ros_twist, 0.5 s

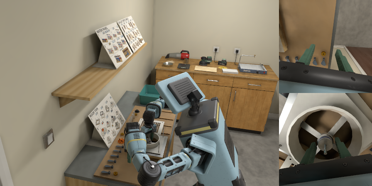R 420 -66 76, 0 1 -100, 57 82 1, 52. L 425 282 182, 1 1 -100, 9 100 1, 58. Base. Camera 33 1363 1141, 28 -86 -42, -95 -32 2

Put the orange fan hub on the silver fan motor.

right_twist: {linear: {x: -0.001, y: -0.001, z: 0.043}, angular: {x: 0.00, y: 0.00, z: 0.00}}
right_gripper: {position: 0.052}
left_twist: {linear: {x: 0.000, y: 0.000, z: 0.000}, angular: {x: 0.00, y: 0.00, z: 0.00}}
left_gripper: {position: 0.058}
cmd_vel: {linear: {x: 0.000, y: 0.000}, angular: {z: 0.000}}
